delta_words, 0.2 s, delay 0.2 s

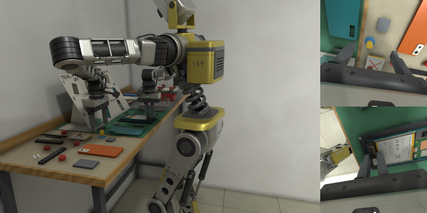R -64 380 1216, -1 100 -1, -95 0 30, 16. L -269 347 995, 0 100 -1, -29 -1 -96, 87. Base. Camera 410, -1 27 96, 100 3 0

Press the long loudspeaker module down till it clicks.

R left 1 up 1 open 15 L right 0 B500500500
